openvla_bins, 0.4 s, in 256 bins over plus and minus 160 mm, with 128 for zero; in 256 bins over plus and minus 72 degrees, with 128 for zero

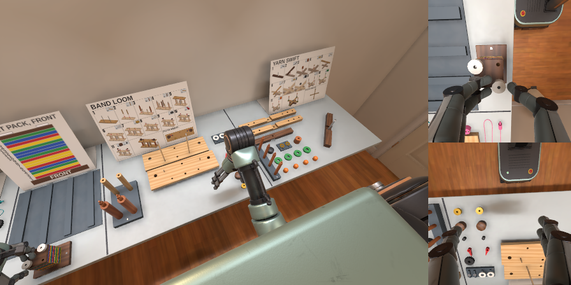R 70 134 715, 0 60 80, -92 30 -23, 126, tips 0 -75 146, 12 74 147, -12 74 147. L -583 378 573, 0 61 79, 30 76 -58, 25, tips 0 22 146, 12 -21 147, -12 -21 147. Base. Camera 787, 0 -60 -80

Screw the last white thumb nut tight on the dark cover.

128 128 128 128 128 128 255 128 128 128 128 128 128 128 128 128 129 127 128 128 76 60 51 128 128 128 128 128 128 128 128 128 128 128 128
